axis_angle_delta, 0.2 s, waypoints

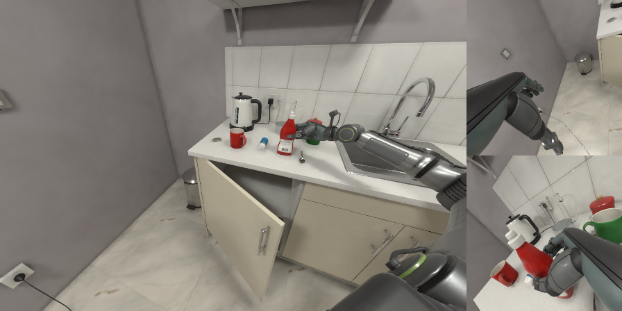R 672 -587 1026, 57 72 -41, 78 -62 0, 46, tips 18 23 148, 25 86 149, 5 87 149, -15 81 145, -33 105 130. L 439 403 1203, 0 0 -100, -100 0 0, 114, tips 18 13 147, 25 -124 148, 5 -124 149, -15 -125 145, -33 -123 122. Camera 135 -38 1345, 77 -35 -53, -41 -91 0

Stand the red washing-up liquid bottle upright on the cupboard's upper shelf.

right position: -0.1 0.2 0.8; rotation: 0.35 0.87 0.36 0.4; gripper: 2.9; thumb: 0.3 4.0 -1.2; index: -0.1 -2.3 -0.6; middle: 0.0 -0.9 -0.3; ring: 0.0 -0.3 -0.1; little: 0.0 -0.1 0.0
left position: 0.1 0.0 0.0; rotation: -0.65 -0.76 -0.05 0.1
